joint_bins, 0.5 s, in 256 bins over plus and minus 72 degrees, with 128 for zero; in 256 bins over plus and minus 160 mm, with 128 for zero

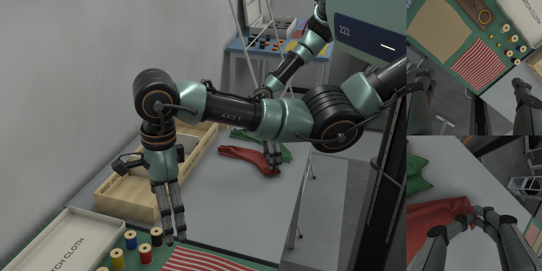R joints -46 37 95 77 -51 -109, 139 -314 40, 5 52 -85, 8 85 52, 0, tips 0 -9 146, 12 6 147, -12 5 148. L joints 45 -17 64 -13 -109 98, 613 96 313, 0 0 -100, 0 -100 0, 126, tips 0 75 145, 12 -74 147, -12 -74 147. Torso joints 940. Base. Camera 733 662 800, -29 -82 -50, -94 34 -1

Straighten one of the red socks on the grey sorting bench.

142 128 95 167 105 87 1 128 128 128 128 128 128 128 128 128 128 128 128 128 128 128 255 128 128 128 128 128 128 128 128 128 128 128 128 128
